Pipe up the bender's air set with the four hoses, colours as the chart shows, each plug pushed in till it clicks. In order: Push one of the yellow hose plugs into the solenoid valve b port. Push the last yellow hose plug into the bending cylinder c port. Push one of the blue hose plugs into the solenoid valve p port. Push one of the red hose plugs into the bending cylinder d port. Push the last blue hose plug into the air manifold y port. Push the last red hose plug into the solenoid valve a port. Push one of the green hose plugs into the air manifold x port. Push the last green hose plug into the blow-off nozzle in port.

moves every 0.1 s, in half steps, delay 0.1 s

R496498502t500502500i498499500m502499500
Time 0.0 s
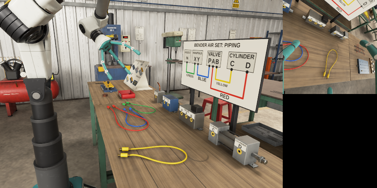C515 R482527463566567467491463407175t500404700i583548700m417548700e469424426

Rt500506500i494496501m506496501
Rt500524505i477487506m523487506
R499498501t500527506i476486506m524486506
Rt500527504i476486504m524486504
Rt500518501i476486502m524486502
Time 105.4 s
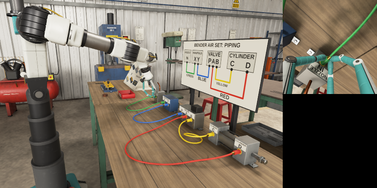C515 R522593572527595517447500585005t500482696i504502699m498503700e484507474

Rt500518495i470484484m529482483
Rt500515496i475486487m525485486
Rt500516495m526485485
Rt500517495i475486487m527485485
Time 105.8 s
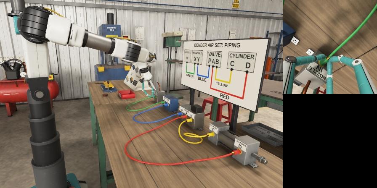C515 R521593572528594517447500585006t500480697i503501699m496502700e484507473

hold
Rt500492500i498500498m502500498
Rt500493500
R492498500t500493500
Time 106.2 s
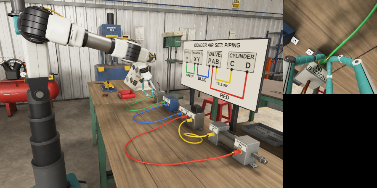C515 R521593572528594517447500585009t500476697i503500698m494502700e484507473

Rt500491500i497500498m505499497
Rt500492501m505498497
Rt500495502m506498497
hold
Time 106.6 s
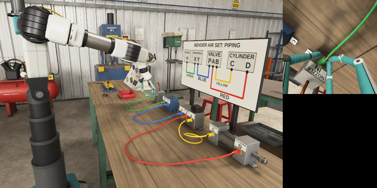C515 R520593572528594517447500585017t500466698i504501697m495502698e484508473

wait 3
R492480500t500507500i520513502m481512501
R482456500t500502500i525516502m476515501
R463418496t500494500i526515502m475515501e519458485
R444388490t500486500i518511500m482511500
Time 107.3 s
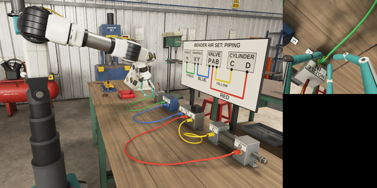C515 R520591572528594517447500585039t500469699i521511699m479511699e485506473

R418368478t500484500i515509500m485509500
R402362466t500484500i515509500m485509500
R392370459t500484500i515509500m485509500
R396384460t500484500i515509500m485509500
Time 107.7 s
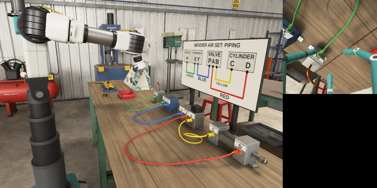C515 R508571569528594518447500585088t500449699i543525699m457525699e490496467

R416412468t500484500i514508500m486508500
R441440479t500484500i514508500m486508500
R470468489t500484500i514508500m486508500
R484486497t500484500i515508500m485508500
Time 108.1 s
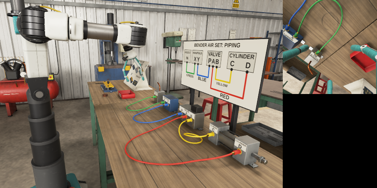C515 R494555563529594518447500585133t500427700i563536700m437536700e492489463

Rt500484500i514508500m485508500
R496498502t500488500i510506500m489506500
Ri505503500m495503500
hold
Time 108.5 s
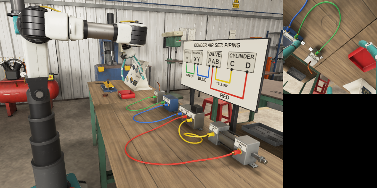C515 R492553563528594517447500585175t500405700i582547700m417547700e492488464

hold
hold
hold
hold
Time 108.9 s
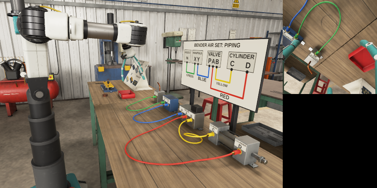C515 R492553563528594517447500585175t500403700i584548700m416548700e492488464

hold
hold
hold
hold
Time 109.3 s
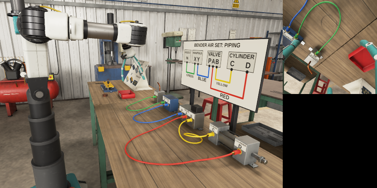C515 R492553563528594517447500585175t500403700i584548700m416548700e492488464

done
